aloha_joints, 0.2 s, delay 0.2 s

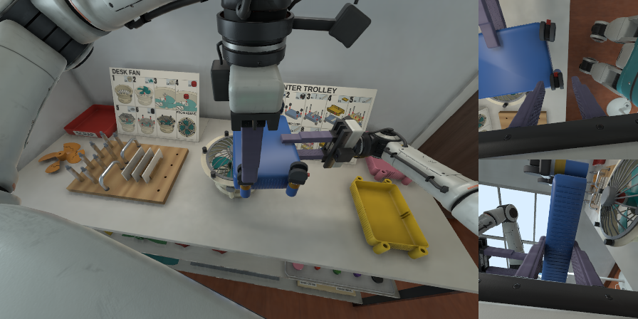R joints 71 13 -87 40 -10 88 -15, 494 57 276, -43 90 1, 0 1 -100, 44. L joints 105 31 -74 115 -68 105 -158, 342 97 363, 1 -1 -100, -92 -39 0, 52. Torso joints 371. Base. Head 23 48. Camera 143 31 598, 62 26 -74, 39 -92 0
[1.840, 0.546, -1.290, 2.003, -1.178, 1.832, -2.766, 0.40, 1.237, 0.231, -1.511, 0.697, -0.182, 1.538, -0.262, 0.35, 0.371, 0.000, 0.000, 0.000, 0.401, 0.837]

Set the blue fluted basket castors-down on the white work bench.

[1.929, 0.388, -1.267, 2.014, -1.127, 1.734, -2.557, 0.40, 1.238, 0.274, -1.522, 0.767, -0.164, 1.511, -0.165, 0.27, 0.371, 0.000, 0.000, 0.000, 0.400, 0.837]
